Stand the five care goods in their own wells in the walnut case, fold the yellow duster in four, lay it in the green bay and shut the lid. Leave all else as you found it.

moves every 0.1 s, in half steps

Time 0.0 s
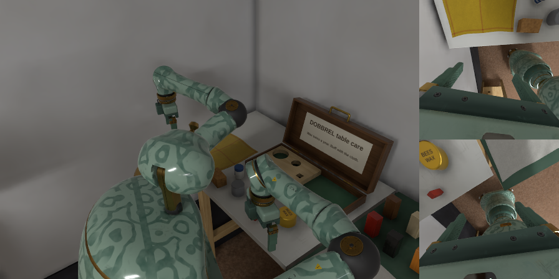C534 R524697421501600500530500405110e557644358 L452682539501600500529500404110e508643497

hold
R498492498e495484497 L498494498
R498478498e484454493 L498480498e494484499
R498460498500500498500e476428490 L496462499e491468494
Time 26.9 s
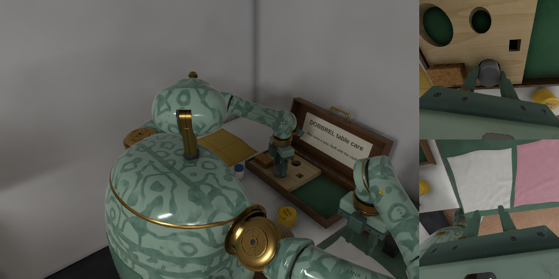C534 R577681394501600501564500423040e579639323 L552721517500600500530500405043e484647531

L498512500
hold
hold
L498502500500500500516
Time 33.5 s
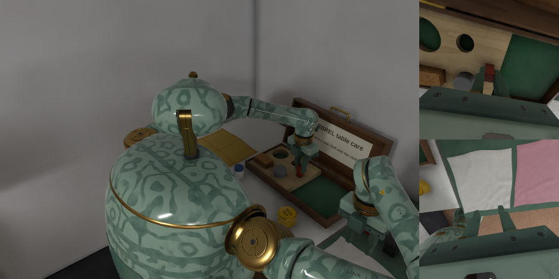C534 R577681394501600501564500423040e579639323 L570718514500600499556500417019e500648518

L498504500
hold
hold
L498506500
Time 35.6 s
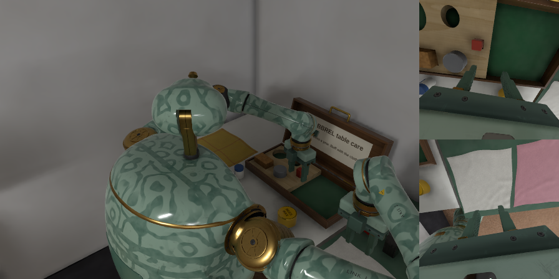C534 R577681394501600501564500423040e579639323 L564712497500600500548500412066e497641520

L455500394498518500500
L455502394498518500513
L454502392498518502500
L457500396500518502506
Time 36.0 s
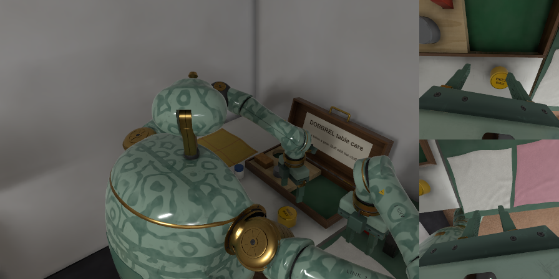C534 R577681394501600501564500423040e579639323 L554713475500600500536500407086e498637517

L465500415500514500500
L475502439498510500500
L486500468
hold
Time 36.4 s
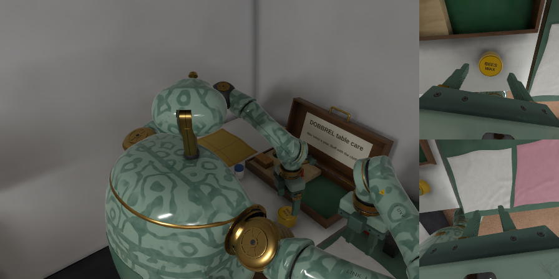C534 R577681394501600501564500423040e579639323 L550713465500600500530500405086e502635513

hold
hold
L499526496
L499554496500502500500
L499564496
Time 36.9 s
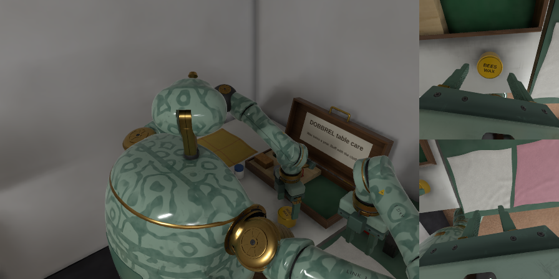C534 R577681394501600501564500423040e579639323 L550718464499600500530500405086e503639513

L500554498
L500532498
hold
hold
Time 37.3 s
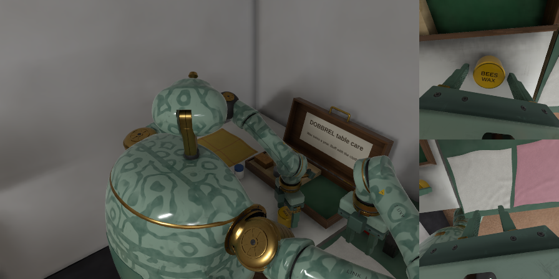C534 R577681394501600501564500423040e579639323 L550726464499600500530500404086e504644512

L498498500500500500460
L498498500500500500460
L498500500500500500460
L500500500500500500490
L500500500500500500490
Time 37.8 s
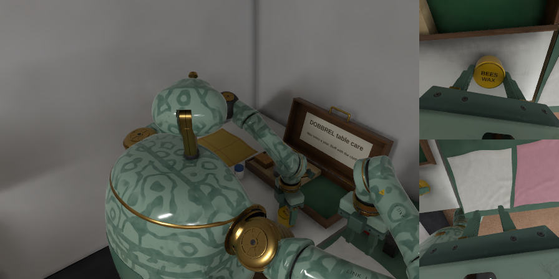C534 R577681394501600501564500423040e579639323 L550726464499600500530500404063e504644513

L500500500500500500490
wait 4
L500468500
L500434502
L500406512
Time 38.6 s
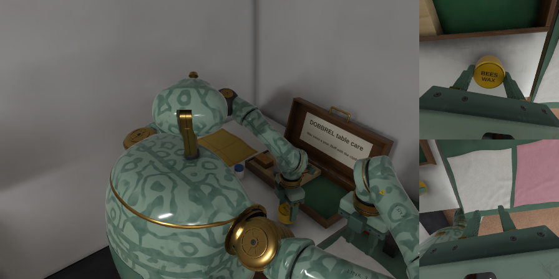C534 R578681394501600501564500423040e579639323 L550719464500600500530500405063e503640513

L501404528500504500500
L505432564500512500500
L509470596500518500500
L510494614500520502500
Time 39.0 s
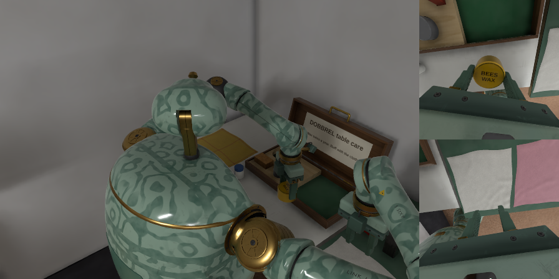C534 R577681394501600501564500423040e579639323 L551706476500600500522500403063e496633519

L511498618500520500500
L510498616500520500500
L510498616502520500500
L508500616502520500500
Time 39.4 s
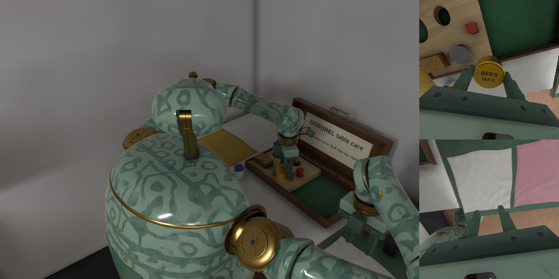C534 R577681394501600501564500423040e579639323 L554706500499600499508499400063e488638527

L510500616502520500500
L510500616500520500500
L510498616500520500500
L510498616502520500500
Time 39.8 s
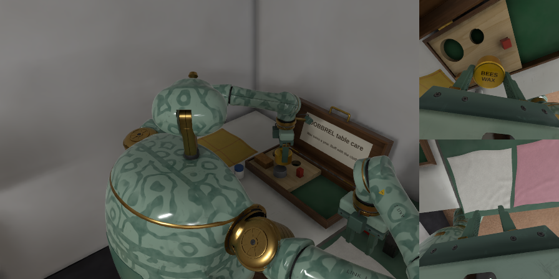C534 R577681394501600501564500423040e579639323 L556706525499600499493499400063e484643530

L512500614502520498500
L511510606502520498500
L510522590502516500500
L507540554502510500500
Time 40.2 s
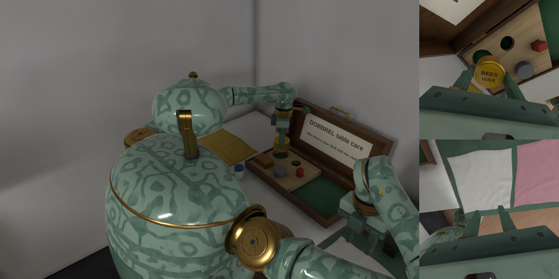C534 R577681394501600501564500423040e579639323 L558708547499600499480499402063e488649528

L503548518
L502534500
L500512498
hold
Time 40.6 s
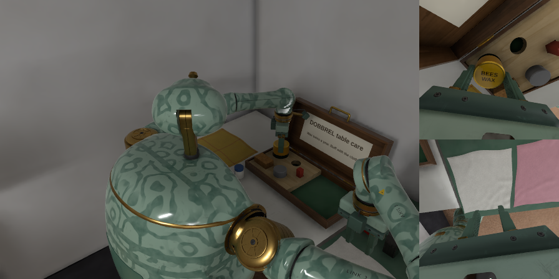C534 R577681394501600501564500423040e579639323 L558715549499600500478500402063e490653526

hold
L500504498
L500510498
L498514498
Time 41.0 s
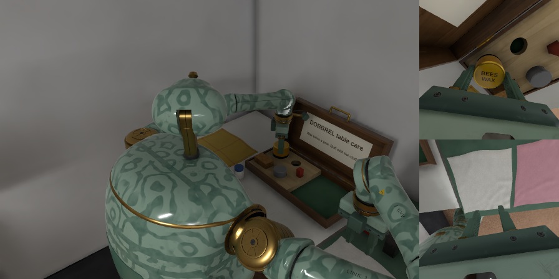C534 R577681394501600501564500423040e579639323 L558717549499600500478500402063e490654526

L498514498
L498516500
L500520500
L500522500
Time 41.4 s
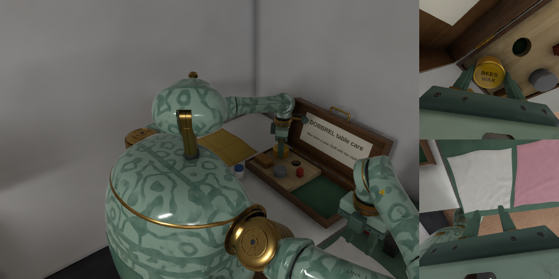C534 R577681394501600501564500423040e579639323 L558721549499600500478500402063e490656526

L500520498
L500512498
hold
hold
hold
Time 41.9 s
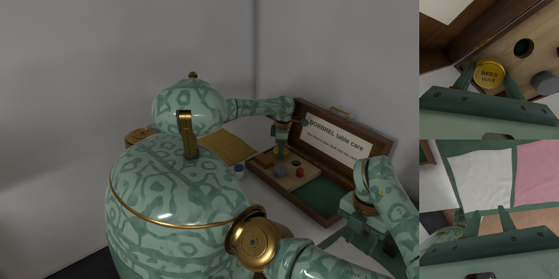C534 R577681394501600501564500423040e579639323 L558723549500600500478500402063e491658526

L498502500500500500510
hold
hold
hold
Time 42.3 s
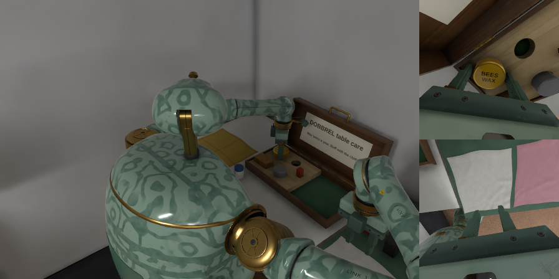C534 R578681394501600501564500423040e579639323 L558723549499600500478500402073e490658526

L500482498
L500454500
L482440491500500500497e470458524
L446452473
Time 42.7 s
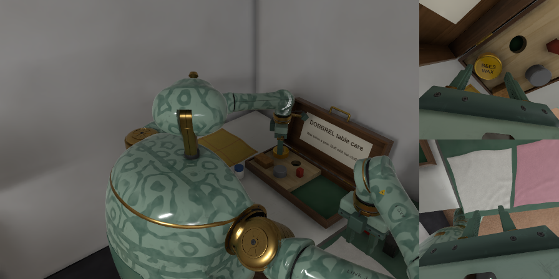C534 R578681394501600501564500423040e579639323 L556714548500600501478501402070e488653528

L417474458498500500496
L402492450
L399500447498500500496
L399502447
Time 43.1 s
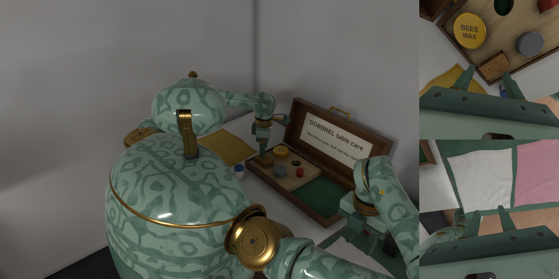C534 R578681394501600501564500423040e579639323 L536713538501600501478501402063e467648539

L399500447498498502497
L399502447
L410502451
L431500464
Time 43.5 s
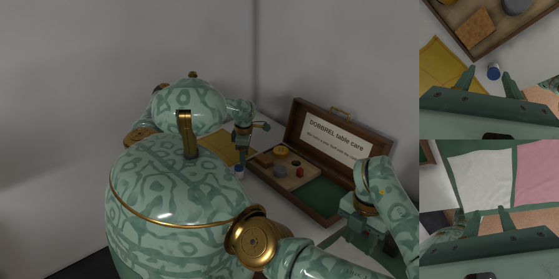C534 R577681394501600501564500423040e579639323 L518713528500600501479501402060e449647543

L457500475
hold
L495502497498500502497
L498500500498500500497
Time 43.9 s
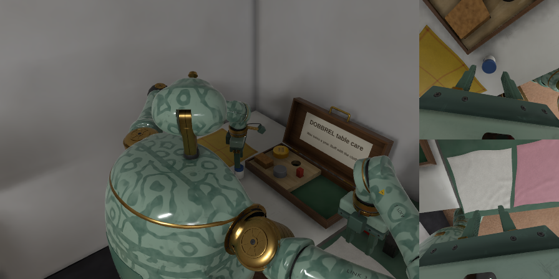C534 R578681394501600501564500423040e579639323 L514713526500600500479500402057e445647543

hold
hold
L500500498
hold
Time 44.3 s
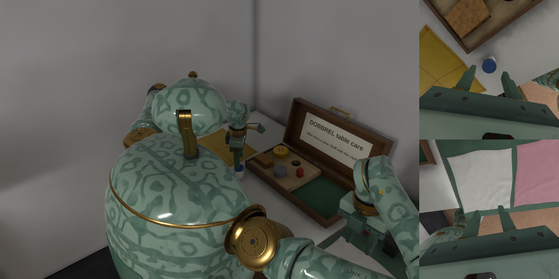C534 R577681394501600501564500423040e579639323 L514713526500600500479500402057e444647543

hold
hold
L502524500
L504548499
L502558500e512522500
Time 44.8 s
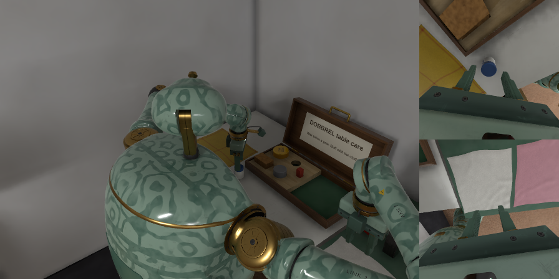C534 R577681394501600501564500423040e579639323 L514718526500600500479500402057e445650543

L500550500
L500530500
hold
hold
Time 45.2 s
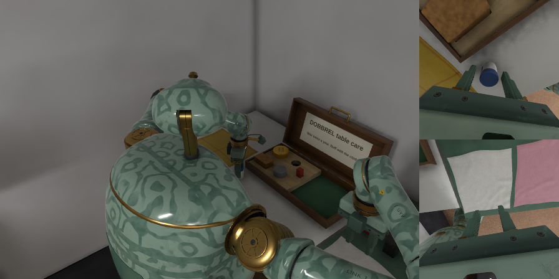C534 R577681394501600501564500423040e579639323 L514725526500600500479500402057e447652543

L498498500500502500460
L498498500500502500460
L500498500500500500460
L500500498500500500490
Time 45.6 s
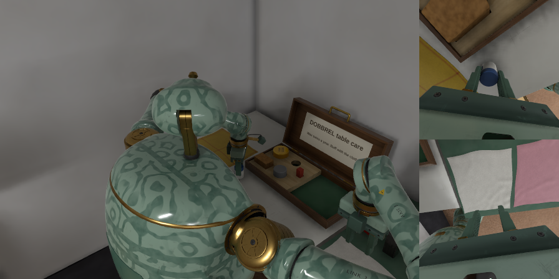C534 R577681394501600501564500423040e579639323 L514725526500600500478500402035e446652543

L500500498500500500490
L500498498500500500490
hold
hold
L498500500
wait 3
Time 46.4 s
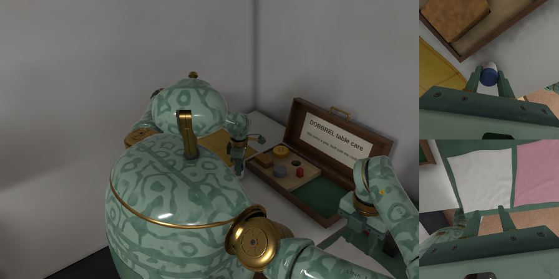C534 R577681394501600501564500423040e579639323 L514725526500600500478500402035e446652543

L500470500
L502440502
L511416502500502500500
L525414502500504500500
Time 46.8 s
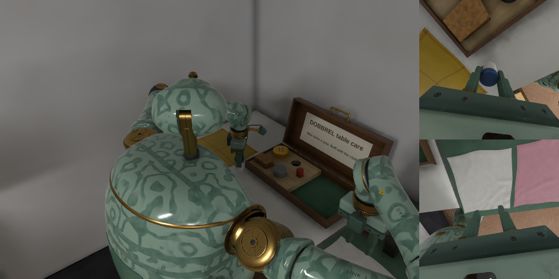C534 R577681394501600501564500423040e579639323 L516713527500600500477500403035e446647543

L558438506500510500500
L587470511500516502500
L604492514500518502500
L608498513502518498500
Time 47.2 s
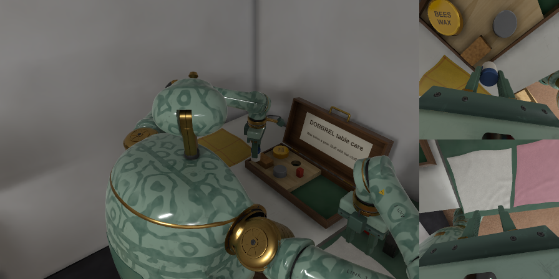C534 R578681394501600501564500423040e579639323 L534706529498600499467499406035e461644541

L606498512502518498500
L606500514502520498500
L608500513502520498500
L608502513502520498500
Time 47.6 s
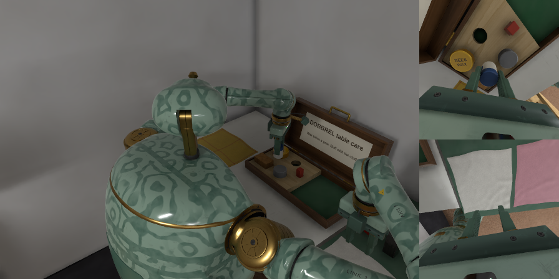C534 R578681394501600501564500423040e579639323 L556706531499600499454499411035e481647532

L604506512502518498500
L590516513502516498500
L556534506
L521544502504504497500
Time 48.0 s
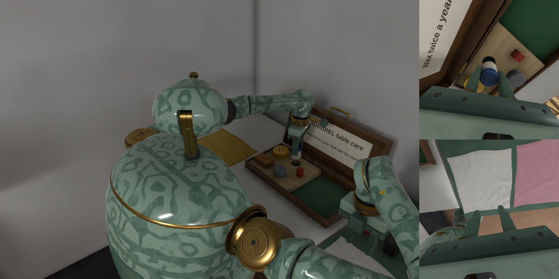C534 R578681394501600501564500423040e579639323 L571711533499600499447499416035e500652517

L503534504
hold
hold
hold
